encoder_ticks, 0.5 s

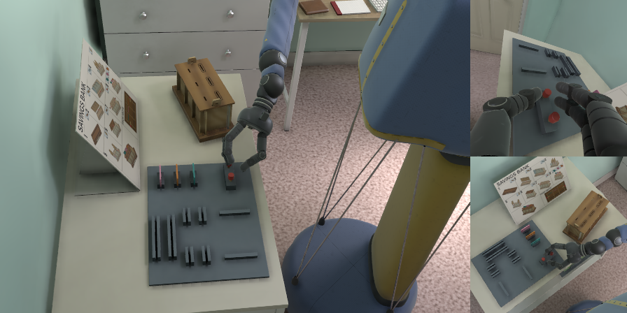R joints 48 43 -95 128 -4 -28 116, 499 140 886, 29 83 -47, 92 -11 37, 23, tips 0 -24 177, 15 22 178, -15 22 178. Torso joints 789. Camera 466 1281 2110, 3 -69 -73, -99 -10 6
2590,2535,966,3505,2002,1731,3363,23,0,-24,177,15,22,178,-15,22,178,789

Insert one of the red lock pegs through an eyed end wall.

2586,2518,959,3491,2017,1722,3351,24,0,-24,177,15,22,178,-15,22,178,790
